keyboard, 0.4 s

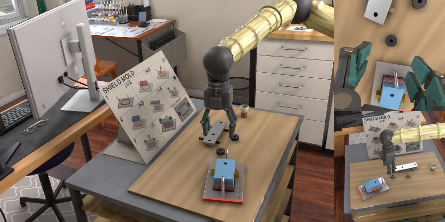R 119 575 966, 0 100 -1, 95 0 -33, 68. Camera 698, -4 46 89, 100 9 0

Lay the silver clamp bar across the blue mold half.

> d3 f21 w103 e4
